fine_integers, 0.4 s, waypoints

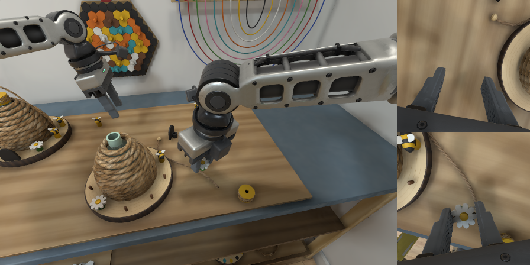R 389 55 85, 11 13 -99, 76 -65 0, 30. L 512 327 120, 6 -19 -98, -94 -34 1, 49. Base. Head 10 42. Camera 122 15 421, 73 13 -67, 18 -98 0
38871,5486,8523,-27783,-12809,-2413,3034,51235,32708,11965,24639,-17321,2429,4930,0,0,0,1791,7339

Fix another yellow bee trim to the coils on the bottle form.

32196,14168,8832,-26678,-14702,-2329,2238,53809,43402,9853,25133,-16873,2242,4930,-1,4,2,1795,7331
